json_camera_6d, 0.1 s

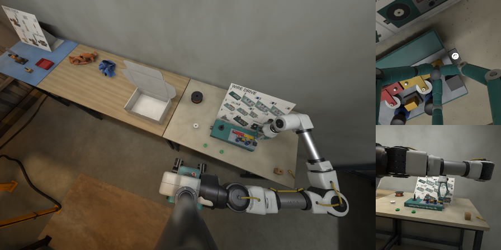R 489 91 894, 0 36 93, 16 92 -35, 12, tips 0 -15 199, 8 4 198, -12 5 199. Base. Camera 955, -1 -36 -93
{"arm": {"position": [0.489, 0.091, 0.894], "rotation": [0.986, -0.154, 0.057, 0.164, 0.921, -0.354], "gripper": 0.012, "thumb": [0.000, -0.015, 0.199], "index": [0.008, 0.004, 0.198], "middle": [-0.012, 0.005, 0.199]}, "base": [0.000, 0.000, 0.000]}

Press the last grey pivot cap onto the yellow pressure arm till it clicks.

{"arm": {"position": [0.490, 0.094, 0.900], "rotation": [0.986, -0.154, 0.056, 0.164, 0.921, -0.354], "gripper": 0.000, "thumb": [0.000, -0.007, 0.197], "index": [0.000, -0.001, 0.195], "middle": [-0.001, -0.003, 0.194]}, "base": [0.000, 0.000, 0.000]}
